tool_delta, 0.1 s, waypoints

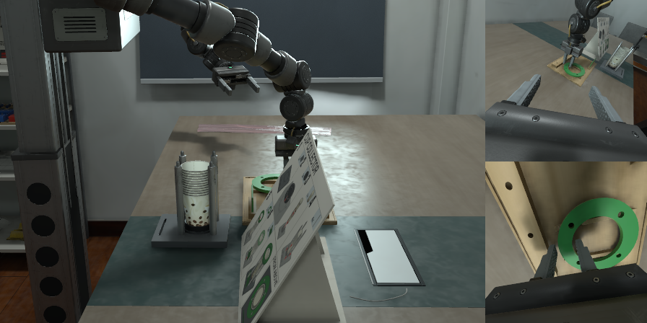R 138 591 1550, -1 100 0, -100 -1 0, 35. L -4 411 1882, 43 31 -85, -89 -2 -46, 88. Base. Camera 625, 0 33 94, 100 1 0

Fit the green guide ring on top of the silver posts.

R500499507500500500500 L501500500500500501501 B500500500
